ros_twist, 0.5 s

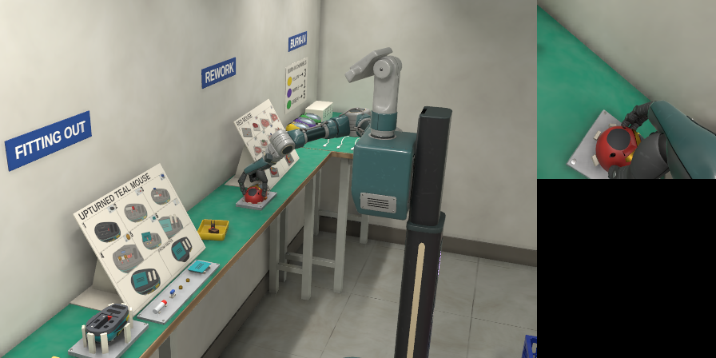R 542 -228 827, -1 -1 -100, 100 2 -1, 57, tips 15 10 125, 24 82 125, 6 84 125, -10 42 56, -22 42 51. Base. Camera -219 1731 1656, 32 -88 -35, -94 -34 1

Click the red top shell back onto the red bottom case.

twist: {linear: {x: -0.001, y: 0.000, z: 0.001}, angular: {x: 0.00, y: 0.00, z: 0.00}}
gripper: {position: 0.061}
thumb: {thumb_x: -0.003, thumb_y: -0.049, thumb_z: 0.006}
index: {index_x: 0.003, index_y: 0.024, index_z: 0.002}
middle: {middle_x: 0.000, middle_y: 0.026, middle_z: 0.004}
ring: {ring_x: 0.000, ring_y: 0.000, ring_z: 0.000}
little: {little_x: 0.000, little_y: 0.000, little_z: 0.000}
cmd_vel: {linear: {x: 0.000, y: 0.000}, angular: {z: 0.000}}
